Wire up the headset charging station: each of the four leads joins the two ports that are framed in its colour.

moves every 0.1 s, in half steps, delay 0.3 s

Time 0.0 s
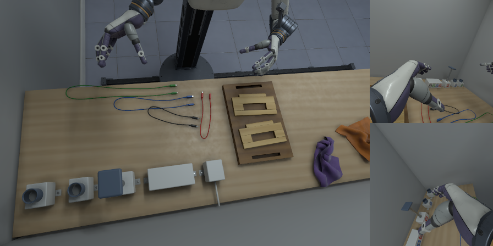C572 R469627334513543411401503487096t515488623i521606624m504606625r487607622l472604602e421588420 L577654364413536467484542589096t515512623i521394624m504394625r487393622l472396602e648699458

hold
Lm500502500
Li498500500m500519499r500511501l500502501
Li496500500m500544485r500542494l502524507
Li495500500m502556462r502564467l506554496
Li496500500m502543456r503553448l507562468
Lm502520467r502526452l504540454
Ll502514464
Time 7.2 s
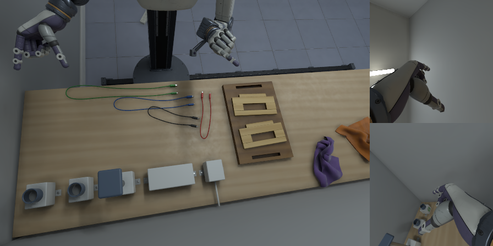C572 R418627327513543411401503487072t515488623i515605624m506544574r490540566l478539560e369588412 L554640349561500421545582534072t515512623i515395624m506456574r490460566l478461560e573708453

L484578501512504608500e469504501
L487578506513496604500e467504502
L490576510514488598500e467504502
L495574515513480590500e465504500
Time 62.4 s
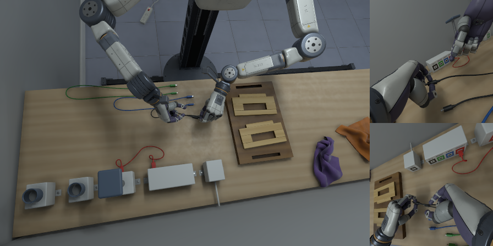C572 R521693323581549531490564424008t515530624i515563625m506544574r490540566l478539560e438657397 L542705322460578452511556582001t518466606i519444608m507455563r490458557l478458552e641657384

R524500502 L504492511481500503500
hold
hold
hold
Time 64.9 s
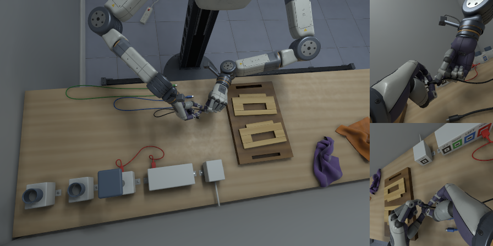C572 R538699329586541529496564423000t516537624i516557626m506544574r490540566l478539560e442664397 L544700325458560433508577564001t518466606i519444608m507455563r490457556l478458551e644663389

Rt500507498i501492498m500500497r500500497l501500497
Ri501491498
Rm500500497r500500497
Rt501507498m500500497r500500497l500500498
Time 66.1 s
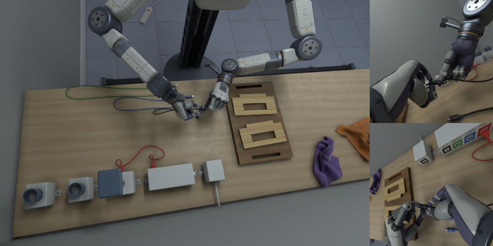C572 R538699328587541529496564423000t515538625i516555626m506544567r490541560l478540554e442664397 L546698328458561433508577564006t517468606i519441608m507455563r490457556l478458551e645663389

R519516473486546522500 L612506477521492520500m500500506r500501504e581480548
R521514471484552524500 L616514463523490522500l500500503e575478549
R522516469481554525500 L614518461522490524500r500500502l500500502e567478548
R520516469481554525500i501494498 L615518459522490524500r500500502l500500502e559478547
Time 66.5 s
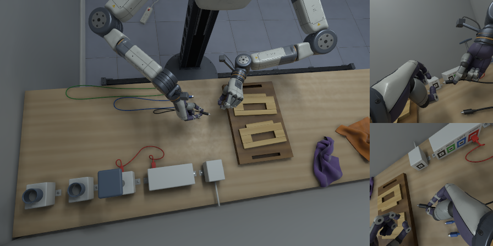C572 R540701325586549513479559422000t515538624i516555626m506544568r490541560l479541555e443664396 L562694329455562436499571570011t517472606i517435608m507457571r490459561l478460555e659658394

R522516469481554525500t501507498i501493498r500501499l500500499 L613518459523492522500e553480548
R522516467481556525500m500500499 L615518459525490522500r500500502e547480545
R524518468481556525500 L614520461525490522500l501501501e542480542
R524520468483556526500r500500499 L612518460523490522500r500501501e535492543
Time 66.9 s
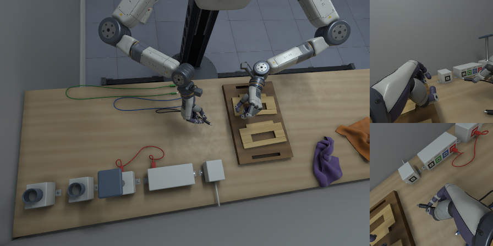C572 R543704317574563475441542431000t515538624i516555626m506544568r490541561l479541555e454673391 L586698321448564443483557580011t517472606i517435608m507457574r490459565l478460559e674653406

R524520468483556526500 L615518459523490522500e528508548
R526520468483556526500 L614520461523490522500e522520546
R526522466483554526500e630524476 L612520462523492522500e516516535
R527524460483554526500e642524486 L606518463521492520500e510506522
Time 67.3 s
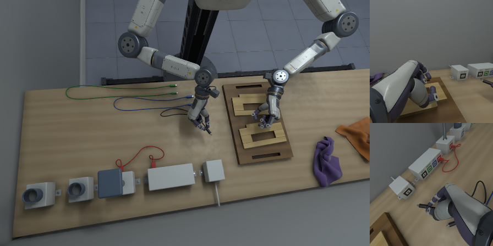C572 R546707311553568448417526450000t515538624i516555626m506544567r490542560l479541554e467679387 L605701315443564449472543586011t517472606i517435608m507457574r490460566l479461560e680651412

R527530450486548524500e642510488 L591514467517492517500
R527540436488538520500e633490484 L567512477512494512500
R520540432492526513500 L541506487507496507500
R511530447 L517502495
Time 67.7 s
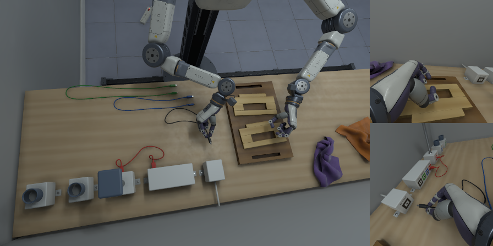C572 R550711303520566428402508480000t515538624i516555626m506544567r490542559l479540554e491684382 L625704308436562455462525589011t517472606i517435608m507457574r490460566l479461560e683654419

R503520470
R498510487 L498500500500500500500
hold
hold
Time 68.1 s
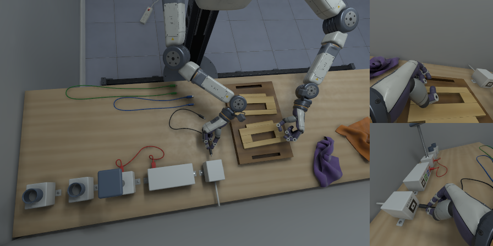C572 R553717292504563423400500495000t515538624i516555626m506544567r490542559l479540554e511681379 L633706306434561456459520589011t517472606i517435608m507457574r490460566l479461560e684653419

hold
R500500500
R500500498
R501502494500498500500
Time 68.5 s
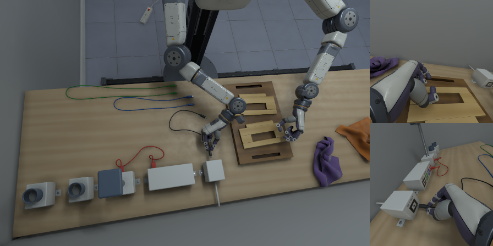C572 R553718291504564423400500495000t515538624i516555626m506544567r490542559l479540554e513681379 L632706305434561456459520589011t517472606i517435608m507457574r490460566l479461560e684653419

R504502489500496500500
R502502486
R502500488
R502500490
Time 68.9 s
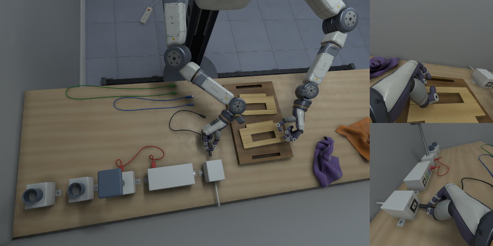C572 R553718290505564423400500494000t515538624i516555626m506544567r490542559l479540554e513681379 L632706306434561456459520589011t517472606i517435608m507457574r490460566l479461560e684653419

R503500492
R504500490
R504498490
hold
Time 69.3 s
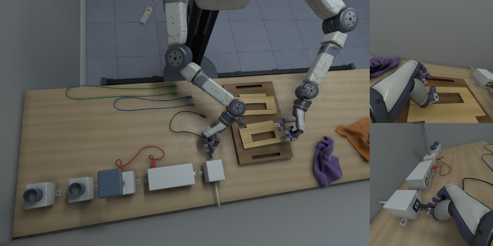C572 R554718288505564423400500493000t515538624i516555626m506544567r490542559l479540554e514680378 L632706306434561456459520589011t517472606i517435608m507457574r490460566l479461560e684653419

L500500500
hold
hold
hold
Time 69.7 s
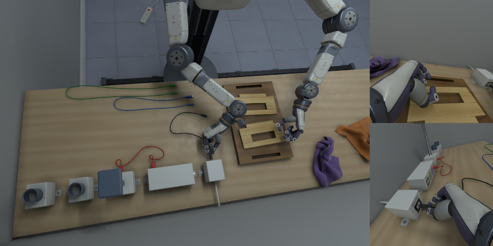C572 R554718287505564423400500493000t514538624i516555626m506544567r490541559l479540554e515679378 L632706306434561456459520589011t517472606i517435608m507457574r490460566l479461560e684653419

hold
R501500492
R504500490
R504500487
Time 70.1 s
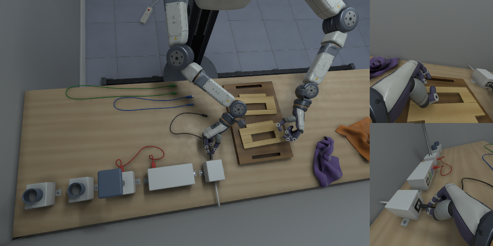C572 R554718287505564423400500493000t514538624i516555626m506544567r490541559l479540554e515679378 L632705306434561456459520589011t517472606i517435608m507457574r490460566l479461560e684653419

R505500485
R505500483
R507498481
R507498481
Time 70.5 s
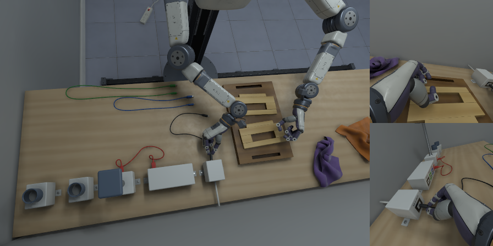C572 R554718286505564423400500494000t514538624i516555626m506544567r490542559l479540554e516678378 L632705306434561456459520589011t517472606i517435608m507457574r490460566l479461560e684653419

R507498481e510482488
hold
hold
hold
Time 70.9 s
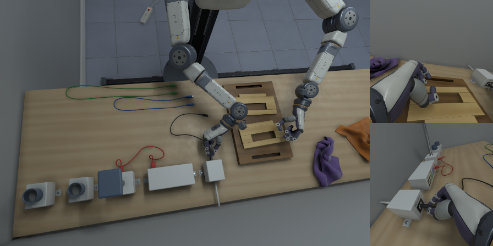C572 R554718285505564423400500494000t513540624i516557626m506544567r490541559l479540554e518677377 L632705306434561456459520589011t517472606i517435608m507457574r490460566l479461560e684653419

R506500489
R503500494
R500500498
R500500502
R499500504
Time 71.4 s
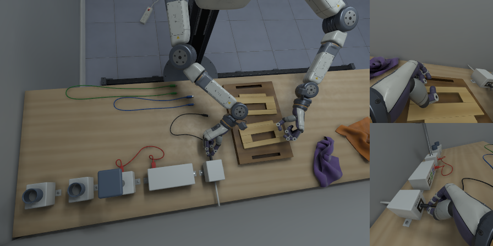C572 R554718285504564423400500494000t513541624i516558627m506544567r490542559l479540554e518676376 L632705306434561456459520589011t517472606i517435608m507457574r490460566l479461560e684653419

R499500504
R499500504
hold
hold
